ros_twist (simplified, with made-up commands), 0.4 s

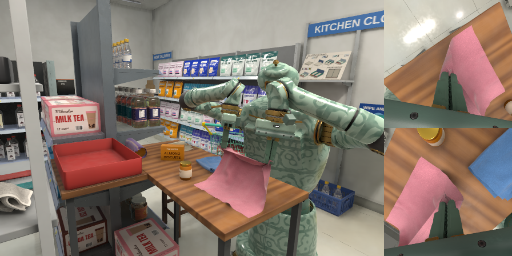R 508 -31 137, 16 -2 -99, -74 -66 -11, 2. L 537 171 138, 16 -1 -99, 60 -80 11, 2. Base. Camera 1176 509 374, -67 -72 -20, -74 68 2

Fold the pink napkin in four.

right_twist: {linear: {x: -0.093, y: 0.012, z: -0.036}, angular: {x: 0.02, y: 0.10, z: 0.00}}
right_gripper: {position: 0.002}
left_twist: {linear: {x: -0.094, y: 0.011, z: -0.036}, angular: {x: 0.03, y: 0.10, z: 0.00}}
left_gripper: {position: 0.001}
cmd_vel: {linear: {x: 0.000, y: 0.000}, angular: {z: 0.000}}
